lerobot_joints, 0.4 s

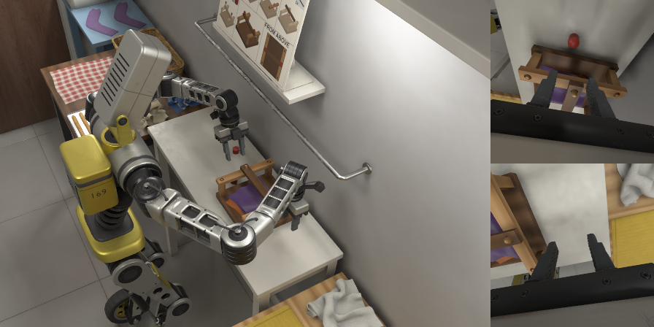R joints 102 69 -99 101 -85 91 33, 428 -357 161, 0 0 -100, -2 -100 0, 46. L joints 75 23 -71 98 83 -88 -19, 434 3 140, 0 -29 -96, 100 -1 1, 46. Torso joints 437. Base. Camera -246 -1232 1485, 36 61 -70, 87 -49 1
{"right_j1.pos": 102.0, "right_j2.pos": 69.0, "right_j3.pos": -99.3, "right_j4.pos": 101.2, "right_j5.pos": -85.2, "right_j6.pos": 90.8, "right_j7.pos": 33.0, "right_grip.pos": 42, "left_j1.pos": 75.1, "left_j2.pos": 23.1, "left_j3.pos": -71.5, "left_j4.pos": 97.8, "left_j5.pos": 83.0, "left_j6.pos": -88.1, "left_j7.pos": -18.8, "left_grip.pos": 42, "t1.pos": 436.8, "forward.pos": 0.0, "left.pos": 0.0, "turn_left.pos": 0.0}

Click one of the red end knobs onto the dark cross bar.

{"right_j1.pos": 102.1, "right_j2.pos": 69.0, "right_j3.pos": -99.3, "right_j4.pos": 101.2, "right_j5.pos": -85.3, "right_j6.pos": 90.8, "right_j7.pos": 33.1, "right_grip.pos": 42, "left_j1.pos": 69.5, "left_j2.pos": 28.6, "left_j3.pos": -71.3, "left_j4.pos": 100.9, "left_j5.pos": 81.5, "left_j6.pos": -83.0, "left_j7.pos": -22.3, "left_grip.pos": 42, "t1.pos": 436.7, "forward.pos": 0.0, "left.pos": 0.0, "turn_left.pos": 0.0}
